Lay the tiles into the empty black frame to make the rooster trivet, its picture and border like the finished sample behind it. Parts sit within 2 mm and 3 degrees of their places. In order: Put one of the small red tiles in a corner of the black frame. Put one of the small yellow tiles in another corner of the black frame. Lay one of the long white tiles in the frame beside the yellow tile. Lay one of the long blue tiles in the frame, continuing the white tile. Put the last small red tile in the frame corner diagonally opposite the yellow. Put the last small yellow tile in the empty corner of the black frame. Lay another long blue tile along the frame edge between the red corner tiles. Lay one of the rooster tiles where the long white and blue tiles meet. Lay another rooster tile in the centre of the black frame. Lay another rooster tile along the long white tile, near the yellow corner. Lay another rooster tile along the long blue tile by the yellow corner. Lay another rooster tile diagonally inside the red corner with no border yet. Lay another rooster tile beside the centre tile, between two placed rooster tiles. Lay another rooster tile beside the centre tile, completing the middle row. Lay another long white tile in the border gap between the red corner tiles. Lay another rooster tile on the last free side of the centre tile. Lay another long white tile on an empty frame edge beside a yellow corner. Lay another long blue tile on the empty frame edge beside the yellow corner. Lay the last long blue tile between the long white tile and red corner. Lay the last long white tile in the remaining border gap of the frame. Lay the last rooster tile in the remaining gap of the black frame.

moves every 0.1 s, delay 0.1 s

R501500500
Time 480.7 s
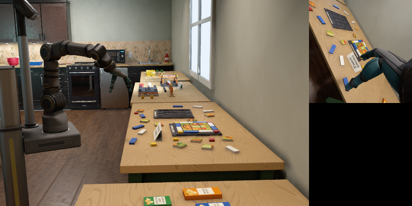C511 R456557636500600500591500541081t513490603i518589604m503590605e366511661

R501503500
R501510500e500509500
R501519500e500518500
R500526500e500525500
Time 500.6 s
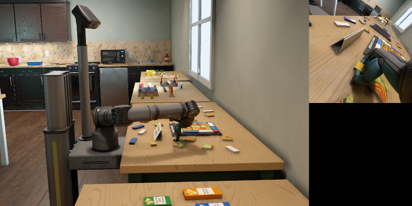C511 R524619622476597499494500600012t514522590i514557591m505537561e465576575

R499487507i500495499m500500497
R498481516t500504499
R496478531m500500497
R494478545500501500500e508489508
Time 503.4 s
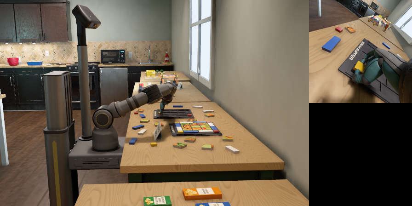C511 R507612740475597500501500600012t515522591i514557592m505538553e496564640

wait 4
R500499498
hold
hold
hold
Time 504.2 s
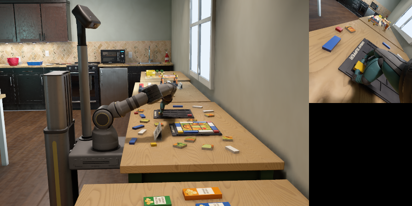C511 R507613740475597500501500600012t515522591i514557592m505538553e496564639

R500499499
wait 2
R500502499
R499504499
R499506499
R500506499
R500505499
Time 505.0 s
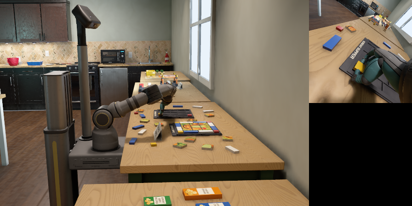C511 R507614739475597500501500600012t515522591i514557592m505538553e496564639

R500504500
hold
R500501499
hold
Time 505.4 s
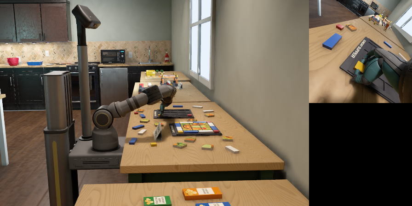C511 R507616740475597500501500600012t515522591i514557592m505538553e496565639

hold
hold
Rt500502499i501497499
R501500499t500499500i500499500
R501498499i500501500
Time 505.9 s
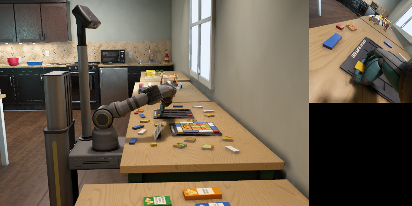C511 R507616740475597500501500600012t515522591i514557592m505538553e496565639

R500496499t500498500i500502500
R500490499t500498500i500502500
R500485498t500497500i500503500
R503480492500502499500m500500501
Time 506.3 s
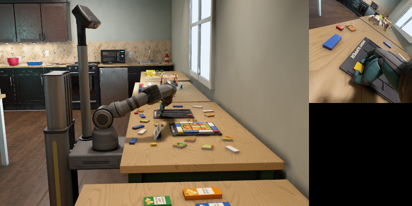C511 R507614739475597500501500600016t514520591i514559592m505538553e496564639

R507479484500504499500m500499505
R515483470500506498500t499499500m500498506
R521489457500509497500m500499506e494488461
R527494445500512497500m500500505
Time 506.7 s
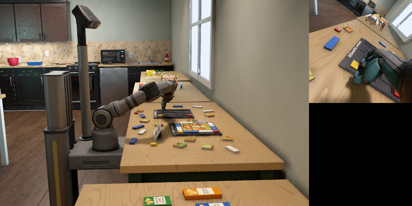C511 R511608733477597501506500600018t514518591i514561592m505536558e494560635

R530497437500514497500
R532499433499514496500
R533500431499515496500m500500501
R533500431498515496500
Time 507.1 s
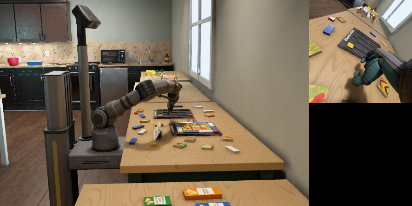C511 R521607711482598505522499597019t514518591i514561592m505536562e489556617

R533499431498515497500e476496459
R533499432498515497500e476499464
R533500432498515496500e477501468
R533500432498515496500
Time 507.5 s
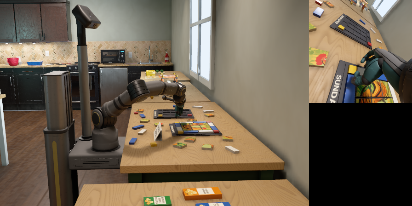C511 R533607687488599506540500592018t513518591i514561592m505536562e481554602

R533500432498515496500
R533500432497515497500
R533500432497515497500
R533500432497515497500
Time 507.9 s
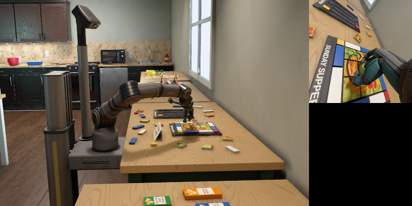C511 R545607663493600505556500583018t513518591i514561592m505536562e473554593

R533499433497515497500
R533500433497515497500e494507489
R533500433497515497500
R533500432496515497500
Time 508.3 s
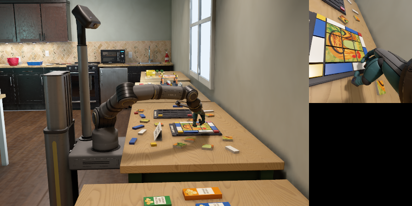C511 R556607639497600503570500571018t513518591i514561592m505536562e469555588

R533500433496515497500
R533500433496515497500
R534500433496515497500
R534500433496515497500e516516502
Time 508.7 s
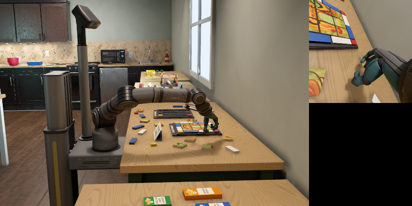C511 R568607615501600499582500557018t513518591i514561592m505536562e470558587

R533500434496515498500e520519505
R531505439496514498500
R527511446496513498500
R521514459497510498500
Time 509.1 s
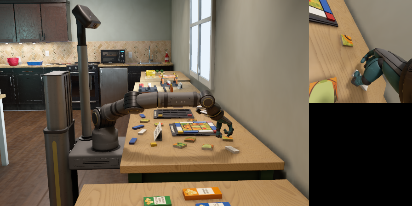C511 R579608592502600495591500542018t513518591i514561592m505536562e477564588

R515515472498507499500
R509512485
R504510494
R501506498
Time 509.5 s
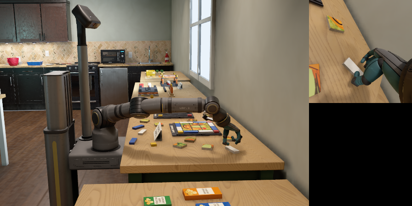C511 R584613582503600493594500534018t513518591i514561592m505536562e483571591

R500503500
hold
hold
hold
hold
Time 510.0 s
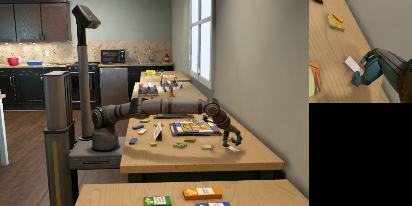C511 R584614582503600492594500534018t513518591i514561592m505536562e483571591

hold
R500500501
hold
R500500501
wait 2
R499505500
R499509500
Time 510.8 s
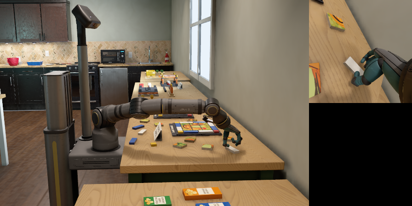C511 R584614583503600492594500534018t513518591i514561592m505536562e483571591

R499512500
R500510500
hold
R500503500
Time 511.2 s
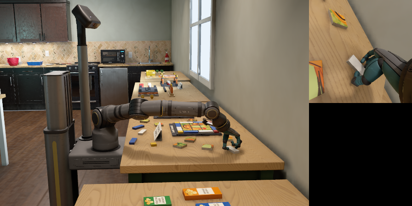C511 R584618583503600492594500534018t513518591i514561592m505536562e482572590

hold
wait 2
Rt501503500i500497500
Rt501509500i501491500
Rt501506500i500496499
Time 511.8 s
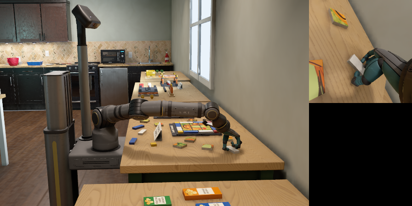C511 R584619583503600492594500534018t514518591i514561592m505536562e482572590

Rt500503499i500497498m500500499
R500499500t500503498i500497497m500500497
R500497500t500502498
R500493501t501504498i501496499m500500497
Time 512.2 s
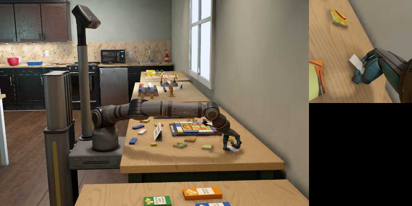C511 R584619583503600492594500534012t514522591i514557591m505536561e482572590

R497486507m500500497
R493480516500501500500t500504499
R487476529499502500500i500495499m500500497
R481477542500503500500e476466497
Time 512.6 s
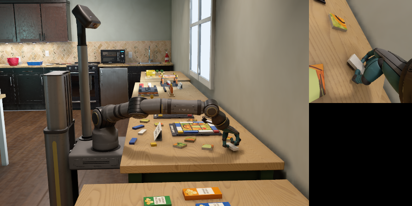C511 R583615585503600492594500534012t515522590i515557591m505536557e481569590

R475481554500503500500
R471486563500503500500m500500498
R469492567500504500500
R468497569501504501500
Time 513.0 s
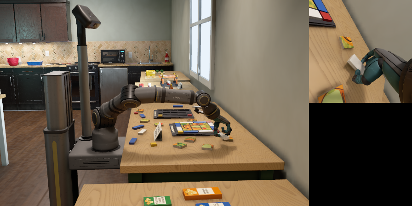C511 R576608602503600491595500531012t514522590i514557592m505536555e472556590

R468500568501504501500e483464528
R468501568501504501500m500501499e485467533
R469500568500504500500e487470537
R469500568500504500500
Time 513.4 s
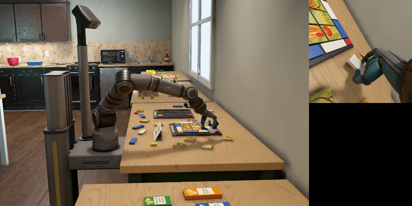C511 R565607626502600491597500526012t514522590i514556592m505537553e465542600

R469500569500504500500
R469500568501504501500
R469499568501504501500
R469499568501504501500
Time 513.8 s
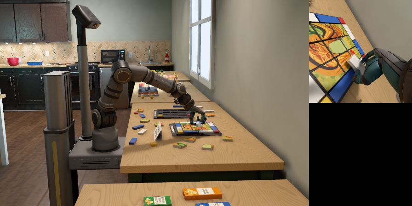C511 R554607650502600491598500521012t514522590i514556592m505537553e461532615

R469499567500504500500e498494530
R469499567500504500500e504498524
R470500567500504500500
R470500568501504500500
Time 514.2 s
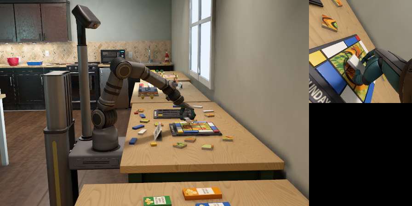C511 R543607674501600491599500516012t514522590i514556592m505537553e460529627

R470500568501504500500
R469499568501504500500
R469499568500504500500
R469499568500504500500e525520537
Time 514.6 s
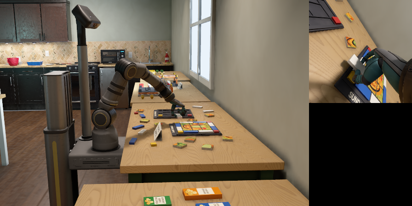C511 R532607699501600491599500511012t514522590i514556592m505537553e466532635

R469500568500504500500e523524542
R469500567501504500500e518527547
R468500567501504500500
R468500567501504500500
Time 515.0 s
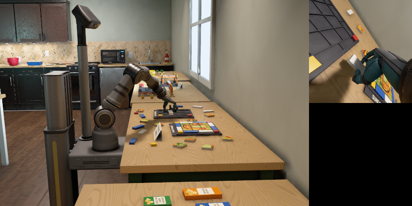C511 R521607723501600491600500506012t514522590i514556592m505537553e474540650

R471502562500503500500
R474504554500503500500
R480508541
R486511528
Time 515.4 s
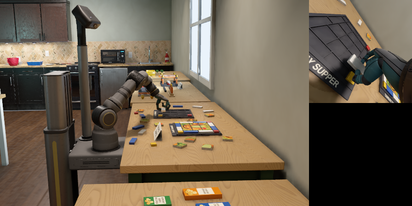C511 R511608745500600491600500501012t514522590i514556592m505537553e473551669

R493511515
R498508506
R500505501
hold
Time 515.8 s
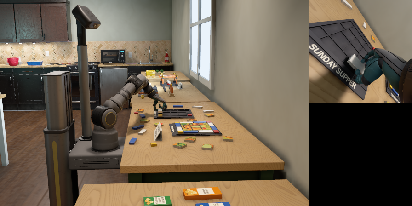C511 R507612753500600491600500500012t514522590i514556592m505537553e471557676

R500501499500501500500
hold
hold
hold
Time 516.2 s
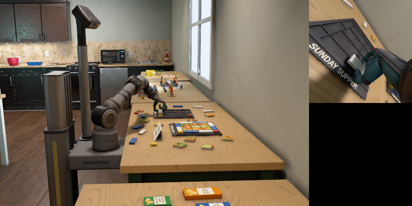C511 R507612753500600491600500499012t514522590i514556592m505537553e471557677

hold
hold
R501499499
hold
R501499498
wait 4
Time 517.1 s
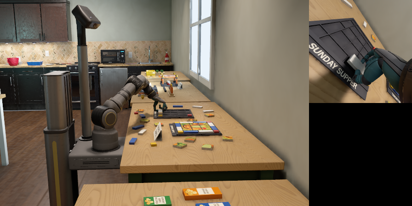C511 R507612753500600491600500499012t514522590i514556592m505537553e471557677

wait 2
R501502500
R501506500
R501508500
R501507499
R500505499
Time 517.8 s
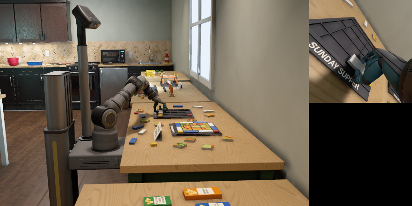C511 R508614753500600491600500499012t514522590i514556592m505537553e471558677

R500504499
hold
R500501499
hold
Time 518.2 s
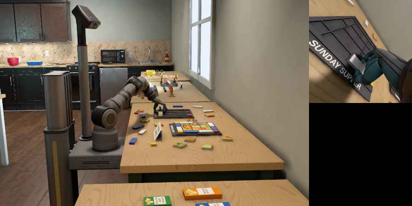C511 R508616753500600491600500499012t514522590i514556592m505537553e472558677

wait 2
R501500499t500502499i500498499
Rt500499500i500499500
R501498499i500501500
R500496499t500498500i500502500
R500491499t500498500i500503500
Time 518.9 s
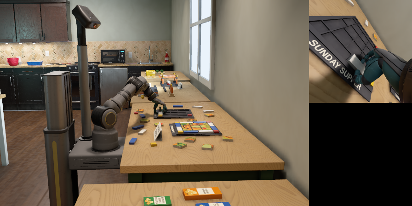C511 R508616753500600491600500499013t514521591i514557592m505537553e472558677

R499485499t500497500i500503500
R495480498502499500500m500499502e501492493
R488478497504497500500m500500505
R478482495508495500500m500499506
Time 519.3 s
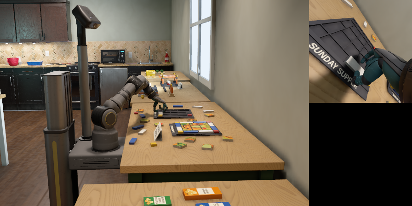C511 R507612753500600492600500500018t514518591i514560592m505537553e471557676

R467488494511492500500m500499506
R458494492514490501500m500500505
R452498491515488502500
R452504490515488503500
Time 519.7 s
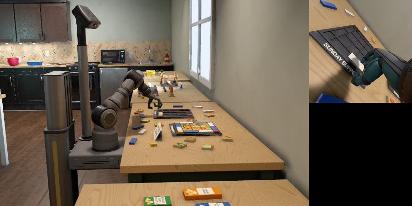C511 R497607752500600504600499508018t514518591i514561592m505536560e470547667

R457510491513489503500e491479475
R467514492510492503500e495488484
R477515495507494503500
R488513497504497502500
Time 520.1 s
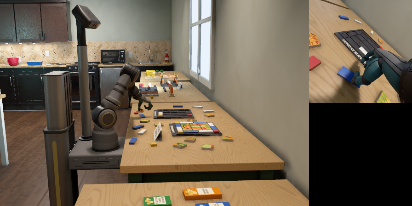C511 R481610750496598520598499521018t514518591i514561592m505537562e467538658

R495510498
R499506498
R501503499
R501501499
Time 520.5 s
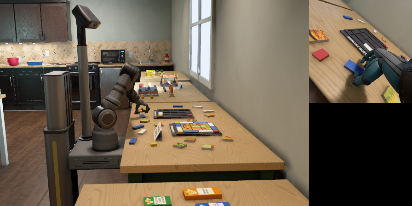C511 R478614749494597523597500524018t514518591i514561592m505537562e467538658

hold
hold
R501505499
R501510500
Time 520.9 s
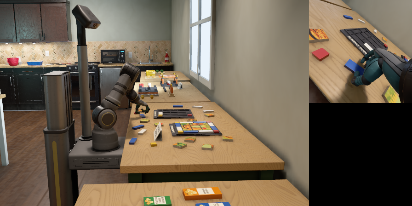C511 R478614749494597523597500524018t514518591i514561592m505537562e467538658

R501512500
R500509499
R500505499
hold
